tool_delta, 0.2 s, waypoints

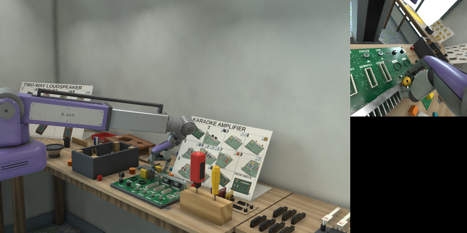R -55 571 1609, 0 100 0, -97 0 22, 30, tips 15 25 122, 24 70 123, 7 70 123, -9 31 78, -18 32 70. Base. Camera 646, 1 21 98, 100 -3 0

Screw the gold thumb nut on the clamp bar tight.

R500500500500500500492t500505500i500493500m500495500r500500499l501500500 B500500500
